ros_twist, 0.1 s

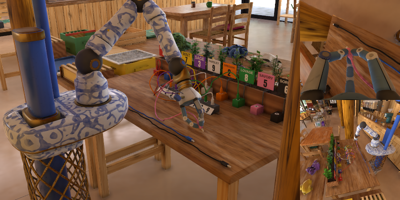R 332 -373 910, -7 -61 -79, 10 78 -62, 6, tips 0 -13 144, 9 5 145, -8 5 145. Base. Camera -482 -1248 1505, 52 77 -38, 82 -57 -4

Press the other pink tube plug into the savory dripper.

twist: {linear: {x: 0.061, y: 0.004, z: 0.156}, angular: {x: 0.37, y: -0.10, z: -0.49}}
gripper: {position: 0.037}
thumb: {thumb_x: 0.000, thumb_y: 0.000, thumb_z: 0.000}
index: {index_x: 0.000, index_y: 0.000, index_z: 0.000}
middle: {middle_x: 0.000, middle_y: 0.000, middle_z: 0.000}
cmd_vel: {linear: {x: 0.000, y: 0.000}, angular: {z: 0.00}}
